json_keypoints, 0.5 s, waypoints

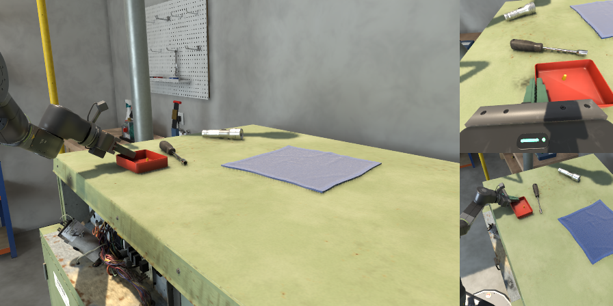R 54 700 1176, 55 63 -55, 75 -66 0, 2. Camera 470 -278 1437, -11 96 -25, 99 11 -1
{"arm": {"points": [-11.9, 624.5, 1241.5, 45.9, 707.5, 1176.1, 62.8, 692.8, 1176.2]}}

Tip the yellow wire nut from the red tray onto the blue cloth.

{"arm": {"points": [50.5, 631.3, 1303.9, 112.1, 711.3, 1238.3, 127.0, 697.3, 1238.4]}}
